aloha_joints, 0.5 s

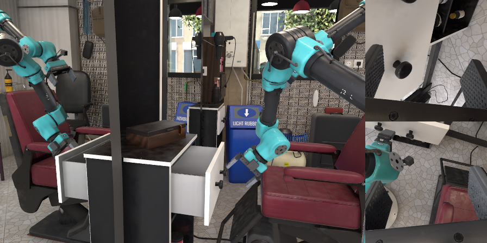R joints -11 3 130 -27 16 165, 516 -240 440, 55 26 -79, 64 -75 19, 94. L joints -32 65 101 80 -47 47, 575 -64 95, 64 21 -74, -70 -23 -67, 94. Camera 167 924 509, 56 -81 -19, -82 -57 1
[-0.564, 1.129, 1.756, 1.397, -0.826, 0.813, 1.00, -0.191, 0.057, 2.265, -0.475, 0.283, 2.879, 1.00]

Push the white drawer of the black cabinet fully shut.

[-0.488, 1.134, 1.654, 1.413, -0.787, 0.686, 1.00, -0.191, 0.057, 2.265, -0.475, 0.283, 2.879, 1.00]
